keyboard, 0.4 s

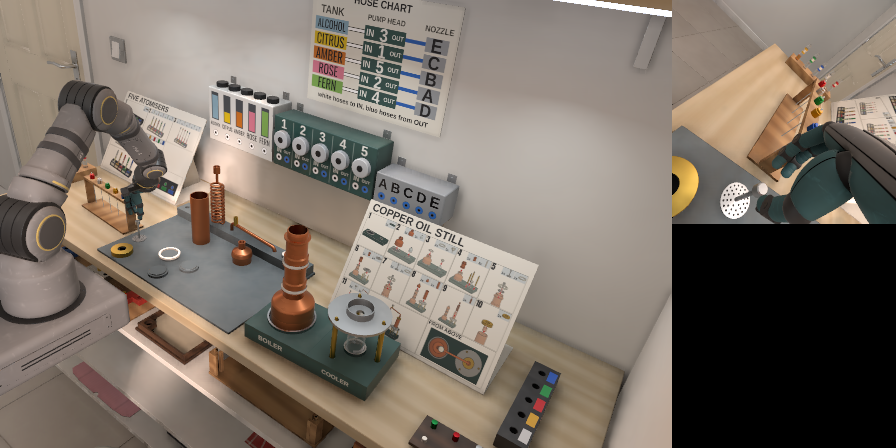R -502 737 1276, 1 100 0, -70 1 71, 29, tips 13 19 104, 20 60 105, 5 60 105. Base. Camera 1590, 4 49 87, 100 -9 0

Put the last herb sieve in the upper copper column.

> f23 w1
